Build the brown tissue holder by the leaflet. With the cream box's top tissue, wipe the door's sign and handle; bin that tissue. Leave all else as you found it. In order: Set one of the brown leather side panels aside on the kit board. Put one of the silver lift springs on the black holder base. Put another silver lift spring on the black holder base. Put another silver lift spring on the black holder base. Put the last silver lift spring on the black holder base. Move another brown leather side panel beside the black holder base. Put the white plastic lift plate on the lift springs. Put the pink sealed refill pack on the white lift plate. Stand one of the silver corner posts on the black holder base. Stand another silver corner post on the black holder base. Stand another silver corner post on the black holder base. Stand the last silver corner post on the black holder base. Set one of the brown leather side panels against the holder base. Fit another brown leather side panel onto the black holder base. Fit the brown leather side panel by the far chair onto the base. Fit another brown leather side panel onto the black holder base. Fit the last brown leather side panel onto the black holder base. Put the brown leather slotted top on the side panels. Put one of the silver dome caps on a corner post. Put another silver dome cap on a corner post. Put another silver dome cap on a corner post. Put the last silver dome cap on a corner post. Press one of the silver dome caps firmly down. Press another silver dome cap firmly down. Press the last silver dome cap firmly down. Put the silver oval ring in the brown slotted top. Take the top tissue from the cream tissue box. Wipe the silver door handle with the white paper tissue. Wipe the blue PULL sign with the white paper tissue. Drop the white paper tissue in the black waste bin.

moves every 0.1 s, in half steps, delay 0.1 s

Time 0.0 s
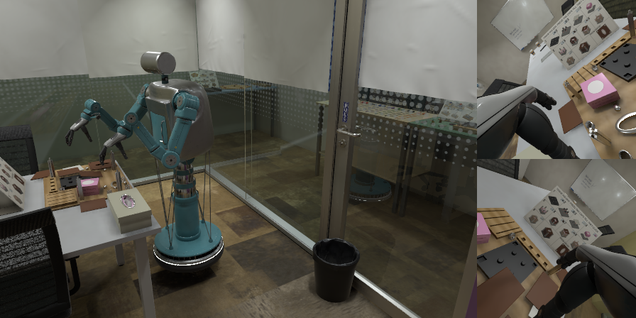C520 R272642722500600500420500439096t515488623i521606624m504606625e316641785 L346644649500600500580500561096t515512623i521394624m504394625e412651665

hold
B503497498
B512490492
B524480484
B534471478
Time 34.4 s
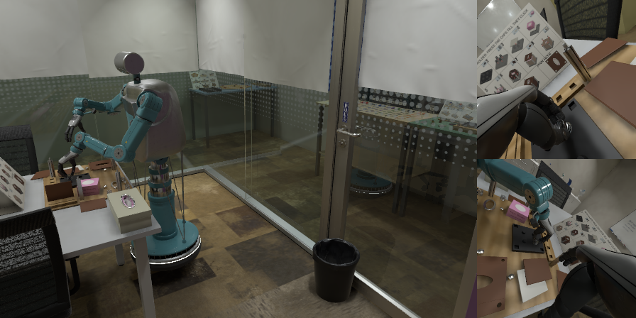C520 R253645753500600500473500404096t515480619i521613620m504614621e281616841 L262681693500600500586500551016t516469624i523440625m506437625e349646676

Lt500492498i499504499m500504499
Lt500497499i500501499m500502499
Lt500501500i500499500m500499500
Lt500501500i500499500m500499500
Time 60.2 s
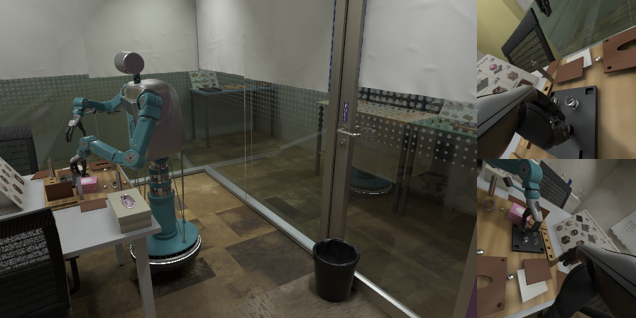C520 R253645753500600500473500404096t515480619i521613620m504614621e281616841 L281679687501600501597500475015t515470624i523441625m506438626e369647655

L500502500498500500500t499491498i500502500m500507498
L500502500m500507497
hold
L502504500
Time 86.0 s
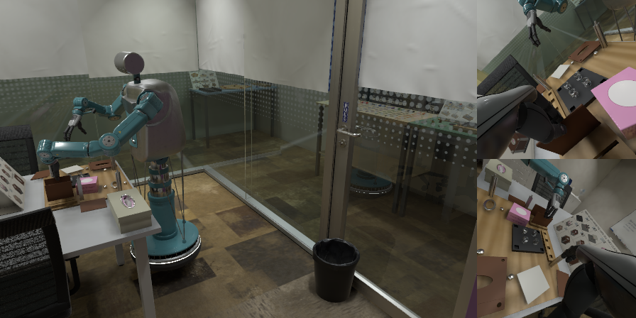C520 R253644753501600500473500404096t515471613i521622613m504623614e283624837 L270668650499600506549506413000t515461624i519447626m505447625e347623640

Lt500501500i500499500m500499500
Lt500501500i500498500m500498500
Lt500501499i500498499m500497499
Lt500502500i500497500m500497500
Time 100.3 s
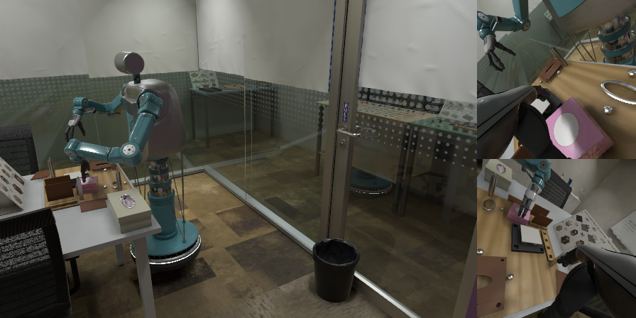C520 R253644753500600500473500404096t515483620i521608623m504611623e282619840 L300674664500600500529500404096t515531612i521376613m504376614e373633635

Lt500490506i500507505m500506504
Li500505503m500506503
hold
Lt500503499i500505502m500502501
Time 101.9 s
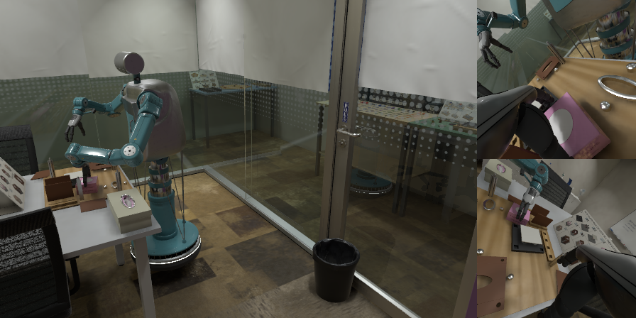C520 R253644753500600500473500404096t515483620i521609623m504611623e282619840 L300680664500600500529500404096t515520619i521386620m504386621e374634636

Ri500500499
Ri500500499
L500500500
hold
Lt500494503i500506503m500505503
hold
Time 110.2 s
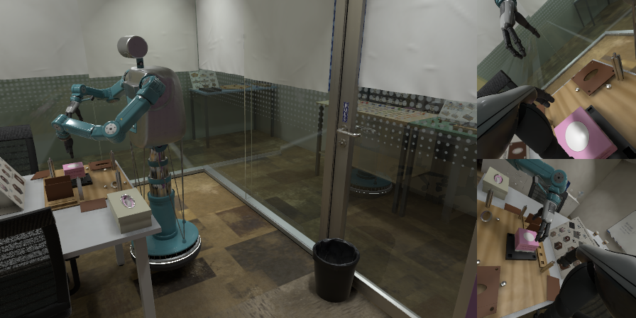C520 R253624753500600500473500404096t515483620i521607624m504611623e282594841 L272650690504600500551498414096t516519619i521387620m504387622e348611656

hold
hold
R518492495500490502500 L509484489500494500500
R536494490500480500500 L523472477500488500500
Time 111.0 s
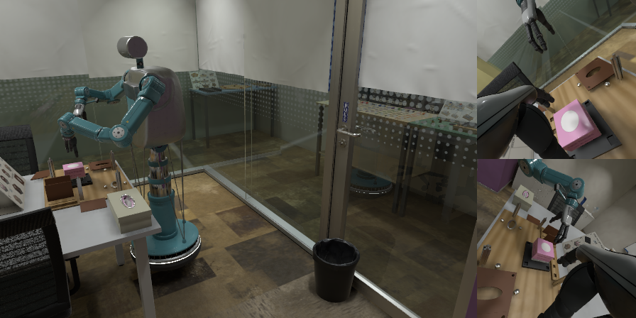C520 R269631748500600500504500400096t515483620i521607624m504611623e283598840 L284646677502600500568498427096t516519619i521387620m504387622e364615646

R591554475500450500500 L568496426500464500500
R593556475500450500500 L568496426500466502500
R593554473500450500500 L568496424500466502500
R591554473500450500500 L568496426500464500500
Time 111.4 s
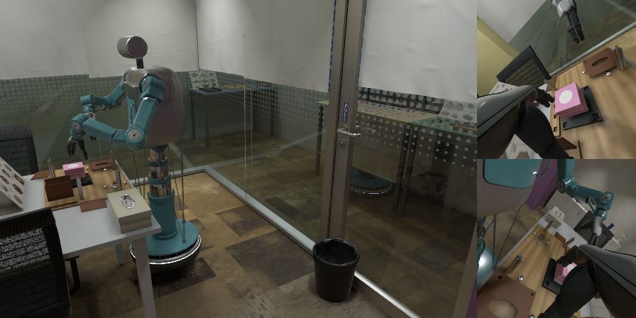C520 R289642743499600500540500408096t515483620i521607624m504611623e285607833 L298645661501600500585499447096t516519619i521387620m504387622e385615638

R589554473500450500500 L566496428500466500500
R583552475500454500500 L562496432498468502500
R567546480500464500500 L553498443498474502500
R547538487500474500500 L540498456500480500500
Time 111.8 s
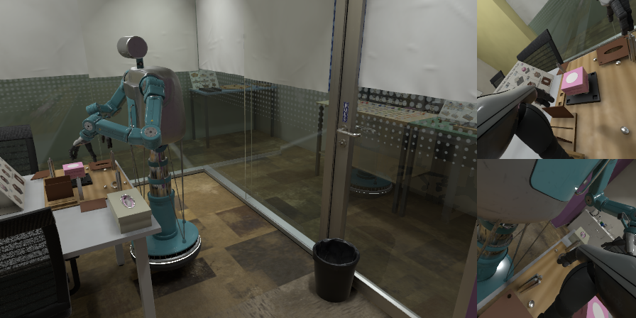C520 R306653738499600500567500426096t515483620i521607624m504611623e288615824 L311644647500600500595500468096t516519619i521387620m504387622e403611634

R526522493500486498500 L521498475500488500500
L508500492e508502504
hold
hold
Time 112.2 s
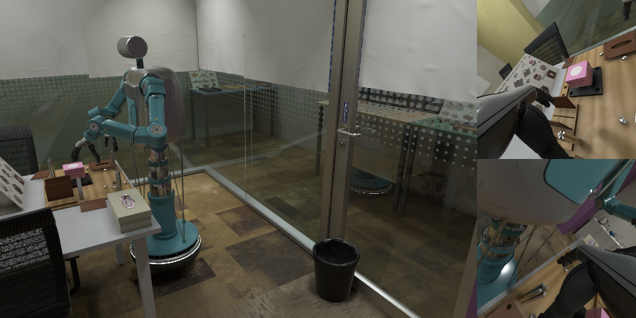C520 R309656737500600500572500430096t515483620i521607624m504611623e288617822 L314644644500600500596500473096t516519619i521387620m504387622e407610634

hold
Rm500493501
Rt500501501i498502499m500467497
Rt500503502i496500500m500444479
Rt500505502i495499500m502444456
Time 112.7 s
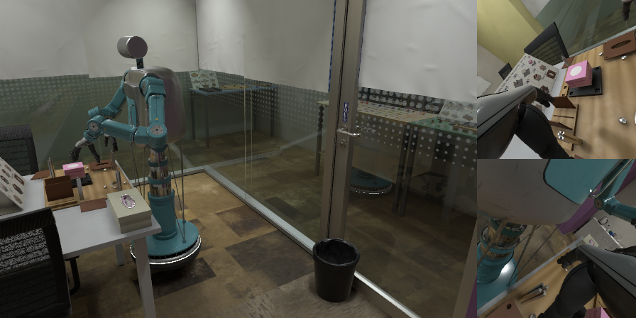C520 R309656737500600500572500430096t515483621i520607624m504600623e288617822 L314644644500600500596500473096t516519619i521387620m504387622e407610634

Rt500504502
Ri498499500
Rm500497493
Rm500499494
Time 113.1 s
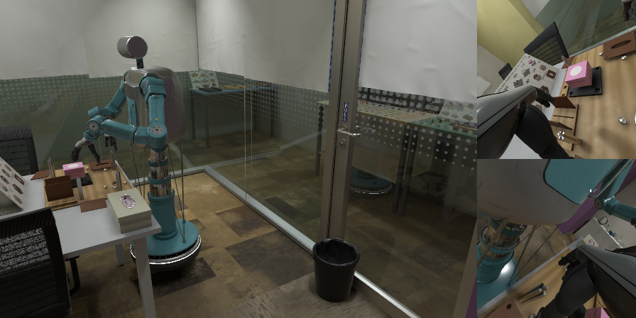C520 R309656737500600500572500430072t515487623i515606624m506544580e288617822 L314644644500600500596500473096t516519619i521387620m504387622e407610634

hold
Rt500507502i500492502
Rt500512502i500486502
Rt500511501i500484501
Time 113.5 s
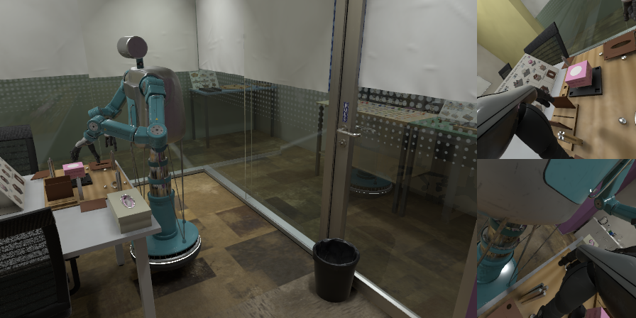C520 R309656737500600500572500430067t515491624i515601625m506544575e288617822 L314644644500600500596500473096t516519619i521387620m504387622e407610634

Rt500511500i500488500
Rt500509500i500489500
Rt500510500i500488500
Rt500511500i500488500
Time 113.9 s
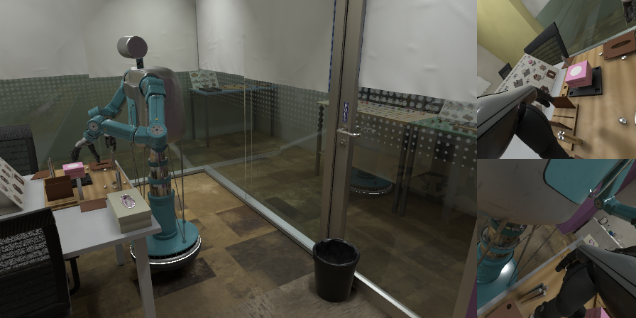C520 R309656737500600500572500430044t515505625i515584626m506544575e288617822 L314644644500600500596500473096t516519619i521387620m504387622e407610634

Rt500509500i500489500
Rt500509500i500495500
Rt500509500i500496500
Rt500501500
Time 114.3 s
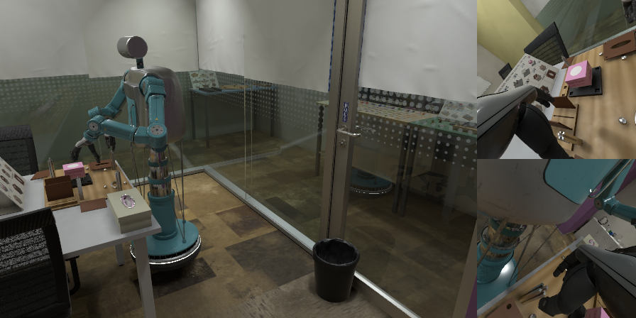C520 R309656737500600500572500430028t515515625i515573626m506544575e288617822 L314644644500600500596500473096t516519619i521387620m504387622e407610634

Rt500502499i500493499m500500499
Rt500502500i500499500
Rt500503500i500499500
Rt500507499i500496499m500500499
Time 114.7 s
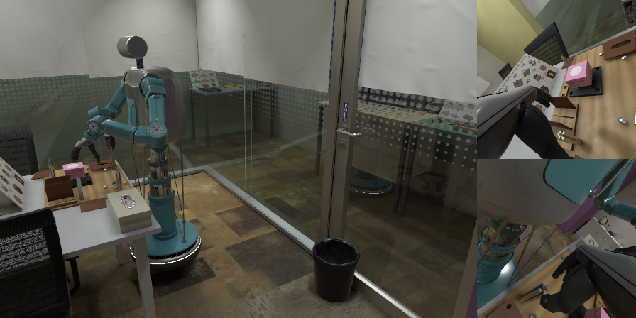C520 R309656737500600500572500430022t515519624i515568625m506544574e288617822 L314644644500600499596500473096t516519619i521387620m504387622e407610634

Rt500501500i500501500m500500501
Rt500502500m500500501
hold
hold
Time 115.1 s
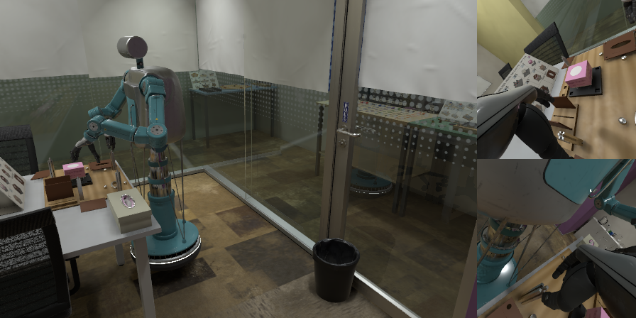C520 R309656737500600500572500430018t515523624i515569625m506543574e288617822 L314644644500600499596500473096t516519619i521387620m504387622e407610634

hold
R500504500500498500500
R498522502500494500500
R498538502500492500500
R498542502500494500500
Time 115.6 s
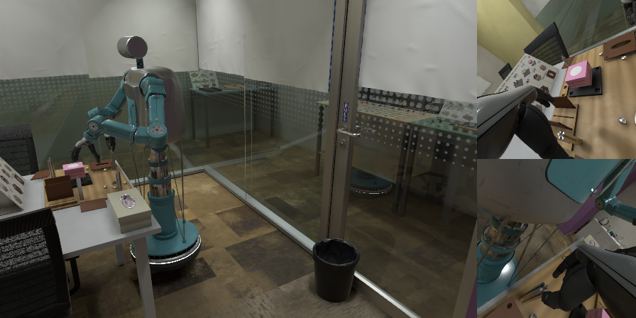C520 R309658737500600500573500432018t515524624i515570625m506544574e289617822 L314644644500600500596500473096t516519619i521387620m504387622e407610634

R498534502500496500500
R500520500
hold
hold
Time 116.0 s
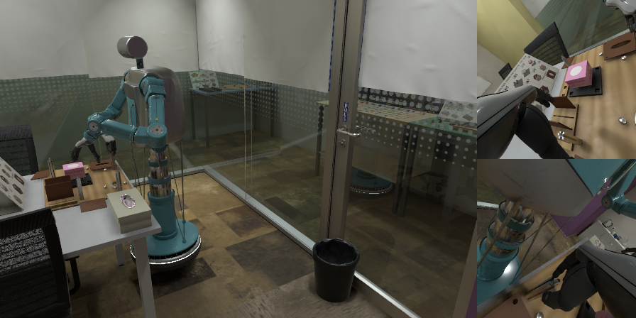C520 R309665737500600500575500434018t515524624i515570625m506544574e290619822 L314644644500600500596500473096t516519619i521387620m504387622e407610634

hold
Rt500505500i500496500
hold
Rt500505500i500495500
Rt500505500i500495500
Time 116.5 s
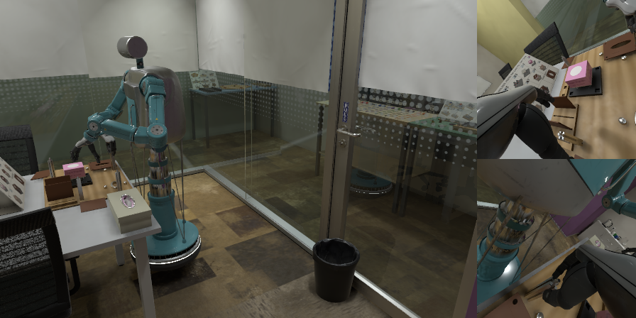C520 R309665737500600500575500434013t515528624i516567625m506544574e290619822 L314644644500600499596500473096t516519619i521387620m504387622e407610634

Rt500504500i500495500
Rt500504500i500495500
Rt499504500i500495500
Rt500501500i500498500
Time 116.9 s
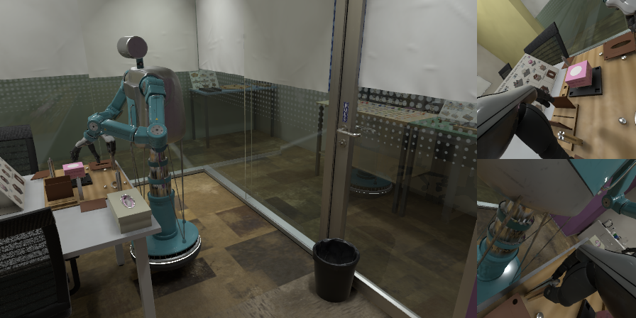C520 R309665737500600500575500434006t516532625i516562626m506544574e290619822 L314644644500600500596500473096t516519619i521387620m504387622e407610634

Rt500507498i501493498m500500499
Rt501513495i502487495m500500497
Rt502518493i503483493
Rt502517494m500500497
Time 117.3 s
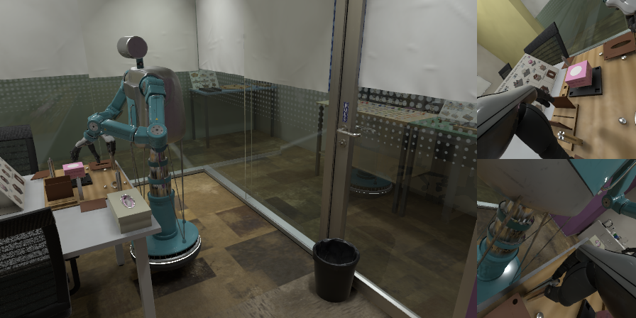C520 R309665737500600500575500434004t515533624i516560625m506544572e290619822 L314644644500600500596500473096t516519619i521387620m504387622e407610634

Rt501515495i502486495m500500497
Rt501509498i501492498m500500497
Rm500500497
Rm500500497
Rm500500497
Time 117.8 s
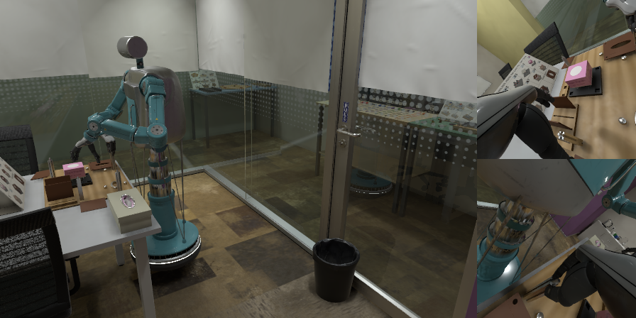C520 R309665737500600500575500434004t515533624i515561625m507544568e290619822 L314644644500600500596500473096t516519619i521387620m504387622e407610634

R500486500
R500464500m500500497
R485452491498504500500
R463458474496512500500
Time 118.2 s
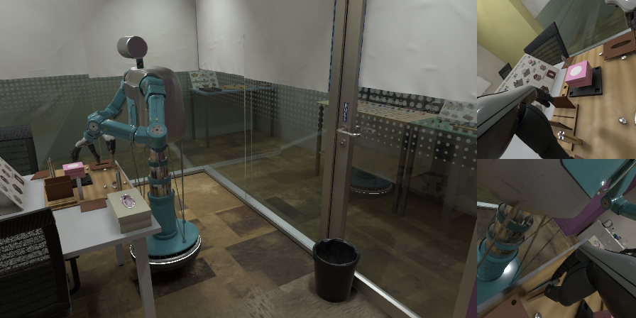C520 R309662737500600499575500434004t515533624i515561626m507544566e289618821 L314644644500600500596500473096t516519619i521387620m504387622e407610634

R438476457492520500500m500501498
R421494446488524501500
R413506441486526503500
R412510439486528503500t501511497i502489496
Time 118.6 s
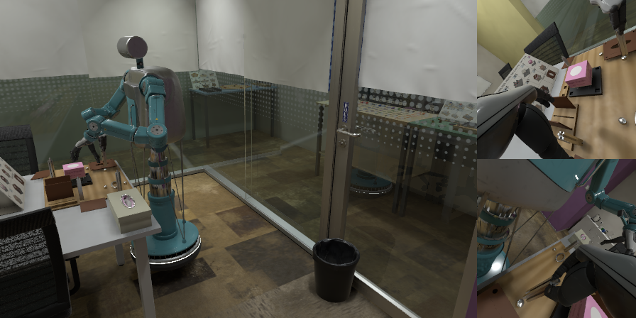C520 R295656727499600493564495424005t515533624i515561626m507545563e285617816 L314644644500600499596500473096t516519619i521387620m504387622e407610634

R423512446486524503500t501513496i502487495
R438512457490520503500t501514495i502485495
R461512474494512502500t502517494i503484494
R481506489496506502500t502518494i503482494
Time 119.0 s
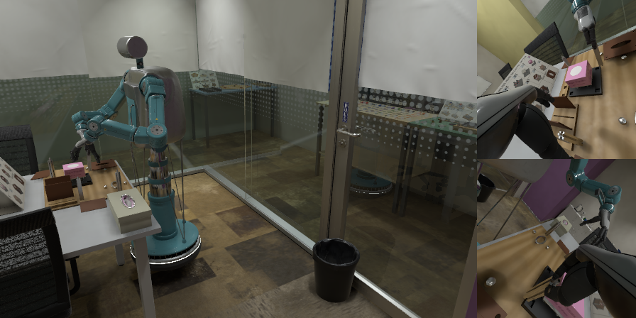C520 R280659717496599486551490415004t515534624i516560625m507545563e285618810 L314644644500600499596500473096t516519619i521387620m504387622e407610634

Rt502516495i503484494
Rt501510497i502489497
Rt500508498i501491497
R500502498498500500500t501508498
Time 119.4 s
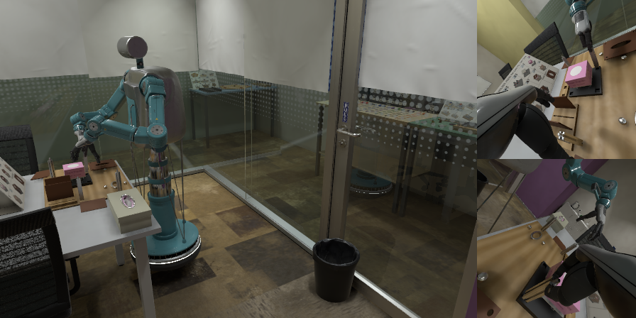C520 R278659716495599485550489414004t515534624i516560626m507545563e285618811 L314644644500600499596500473096t516519619i521387620m504387622e407610634

R500506496494502498500
R500508496494502498500
R500508498
R500506500
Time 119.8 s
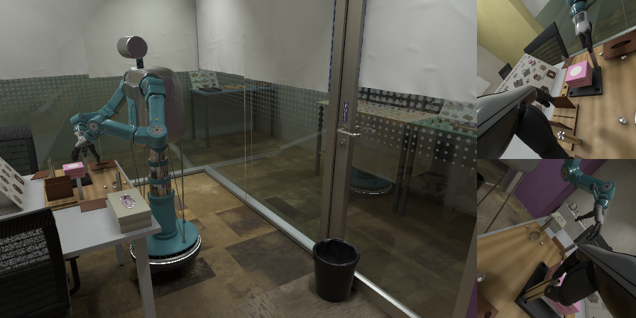C520 R278660715496598482549486414005t516533624i516560625m507545563e286619811 L314644644500600500596500473096t516519619i521387620m504387622e407610634

hold
R500502504
R500502506
R500502502
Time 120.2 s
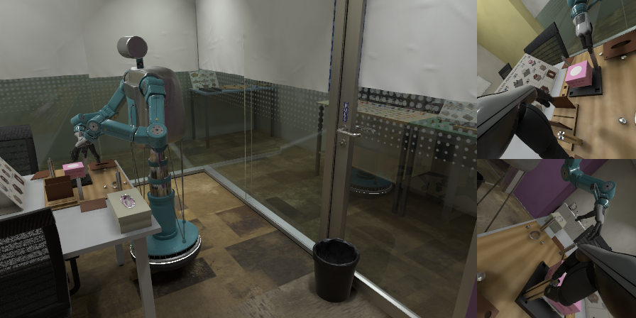C520 R278661715496598482549486414005t516533624i516560625m507545563e286619811 L314644644500600500596500473096t516519619i521387620m504387622e407610634

R500504498502500500500
R500508492506500498500
R497508486512500495500
R495510482516500495500t501511497
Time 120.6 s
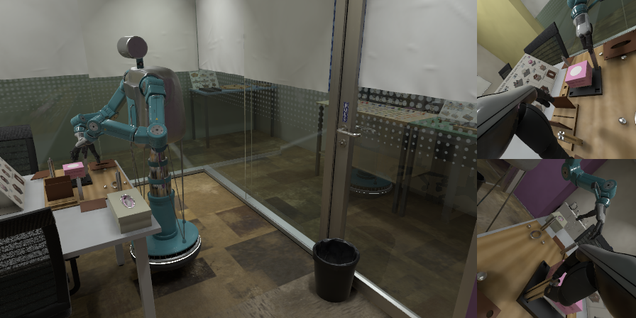C520 R278662715497599484549488414005t516533624i516560625m507545563e285619808 L314644644500600499596500473096t516519619i521387620m504387622e407610634

R495514480518500495500t501513496i502489497
R497516484516498497500t501515495i502488496
R499514490510500497500t502516495i503486495
R500512498506500498500t502517494i503483494
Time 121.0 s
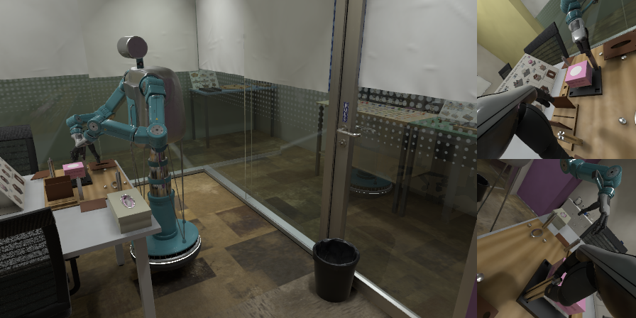C520 R277663712499600494549495413004t515534624i516560625m507545563e283618802 L314644644500600499596500473096t516519619i521387620m504387622e407610634

Rt502519493i503481493
hold
hold
R502506502492500502500
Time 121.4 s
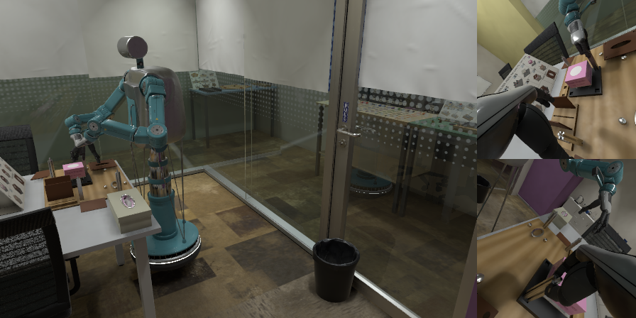C520 R277663711500600496549496413003t515534624i516560625m507545563e283618800 L314644644500600499596500473096t516519619i521387620m504387622e407610634

R502500504484500505500
R500496504480500507500
R500492502480500505500
R500492502488500503500t502512496i502487495
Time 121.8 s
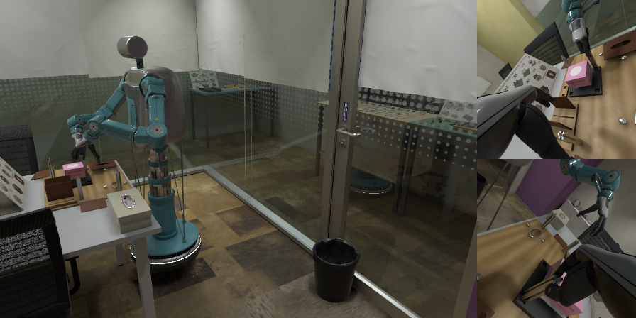C520 R277662711497599485549489414003t515534624i516560625m507545563e285619806 L314644644500600500596500473096t516519619i521387620m504387622e407610634

Rt502507498i501491497
hold
Rt501508498
R502500502498500500500
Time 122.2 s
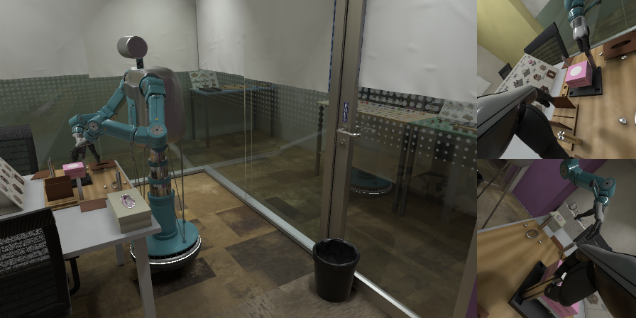C520 R277661711496598482550486414005t516533624i516560625m507545563e286619807 L314644644500600500596500473096t516519619i521387620m504387622e407610634

R505500514494500504500
R507502524490498509500
R507504518492498506500
R502506506
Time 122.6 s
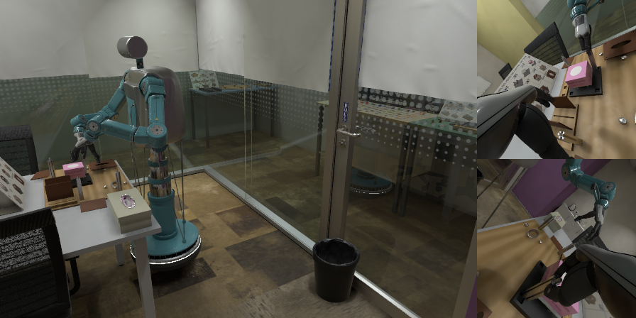C520 R278661714493597478550484415005t516533624i516560625m507545563e287620811 L314644644500600500596500473096t516519619i521387620m504387622e407610634

R500506502
R500504504
R502502506
R502502504
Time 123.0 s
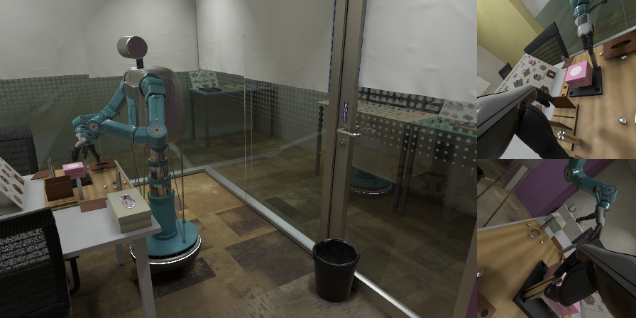C520 R278663715492597477551484416005t516533624i516560625m507545563e288620813 L314644644500600500596500473096t516519619i521387620m504387622e407610634

R500504500502500500500
R498506496504500500500
R497508490510500497500
R497510486514500495500t500510497
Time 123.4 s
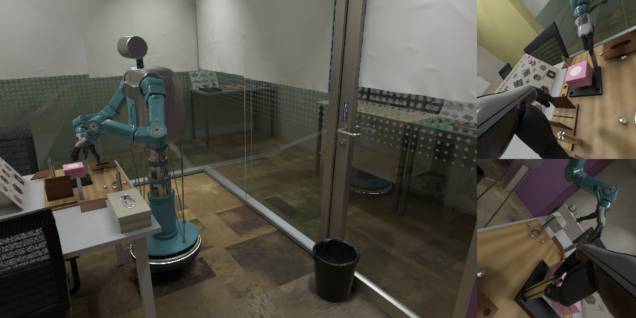C520 R278663715492597478551485415005t516533624i516560625m507545563e287620811 L314644644500600499596500473096t516519619i521387620m504387622e407610634

R497514482516500495500t501512497i502489497
R495516482518500495500t501514496i502487496
R497514488514500497500t502516495i502485495
R500514494t503517494i503483494
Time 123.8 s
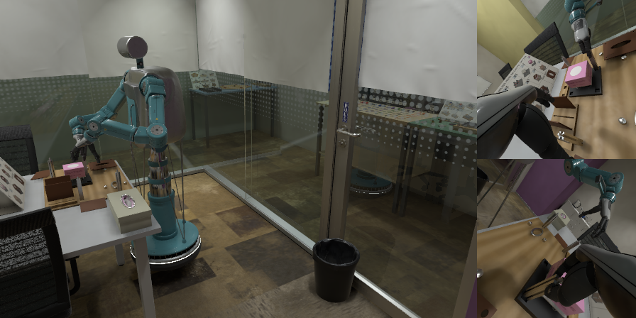C520 R277664712496599489550493414004t515534624i516560625m507545563e285619803 L314644644500600499596500473096t516519619i521387620m504387622e407610634

R500514500504500500500t503519493i504481493
R500512502i503481493
hold
hold
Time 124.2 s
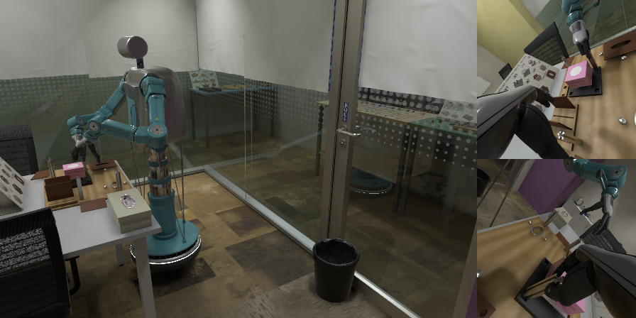C520 R277664711496599491550494414003t516534624i517560625m507545563e284619803 L314644644500600499596500473096t516519619i521387620m504387622e407610634

R500506502492500500500
R500502504484500503500
R500496504480500505500
R500494502482500505500
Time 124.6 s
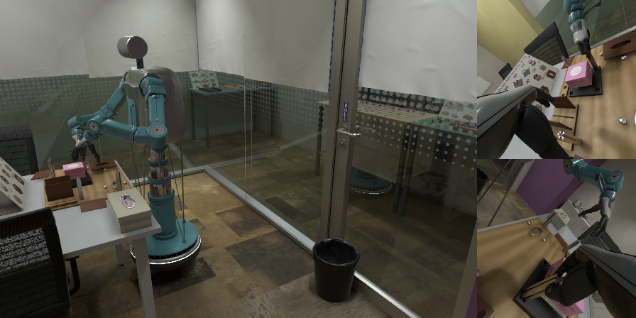C520 R277664711494598484551489414003t515534624i515560625m507545563e286620807 L314644644500600500596500473096t516519619i521387620m504387622e407610634

R500494500488500505500t502515495i503483494
Rt501509498i502489497
Rt501507498i502491497
hold
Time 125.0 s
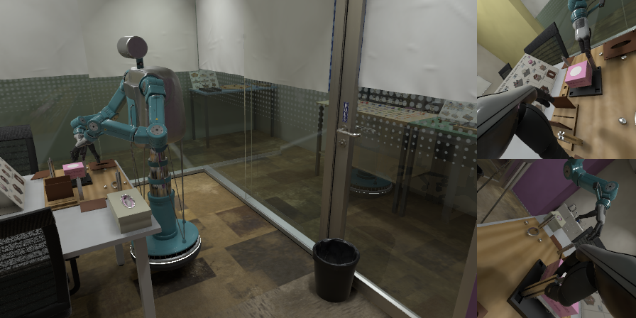C520 R277663711492597477551484415004t516533624i516560626m507545563e287621809 L314644644500600500596500473096t516519619i521387620m504387622e407610634

R502498502i501491497
R505500514496500506500
R507500526493502510500
R505504522494502508500
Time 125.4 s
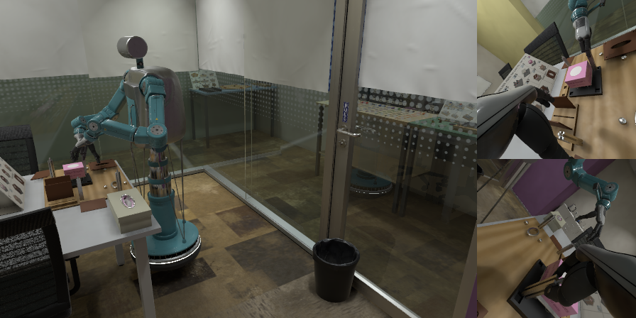C520 R277663712490597476551484416005t516533624i516560625m507545563e288621810 L314644644500600500596500473096t516519619i521387620m504387622e407610634

R503506510
R500506502
R500504502
R502502504
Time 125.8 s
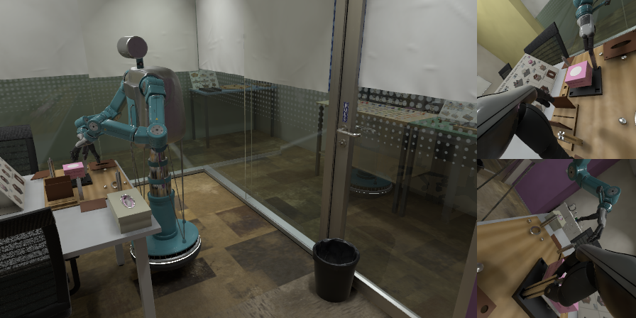C520 R278664715486595473551484416005t516533624i516560625m507545563e290621815 L314644644500600500596500473096t516519619i521387620m504387622e407610634

R502502504
R500504500502500500500
R498506496504500498500
R497508490510500497500
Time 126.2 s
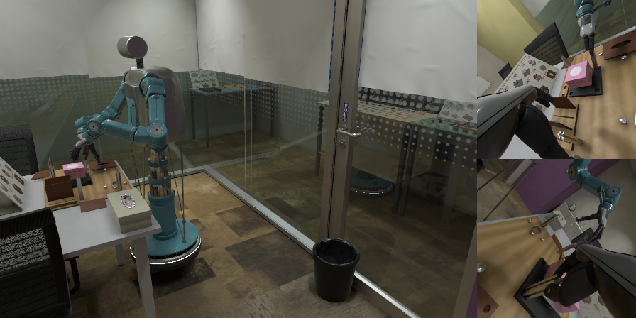C520 R278664715487596474551484415005t516533624i516560625m507545563e290621815 L314644644500600499596500473096t516519619i521387620m504387622e407610634

R497510484514500497500t501510497i501490497
R497514482516500495500t501512497i502489496
R497516484516500495500t501514496i502487496
R497516490514500497500t502516495i503485495
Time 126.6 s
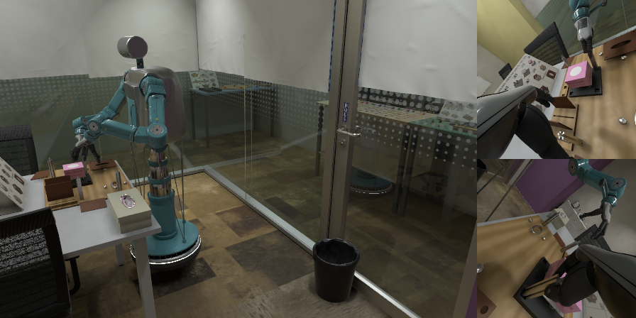C520 R277665712489598482551490414005t516533624i516559625m507545562e287620807 L314644644500600499596500473096t516519619i521387620m504387622e407610634

R500518496510500497500t502518494i503484494
R500518500t502520493i503482493
hold
hold
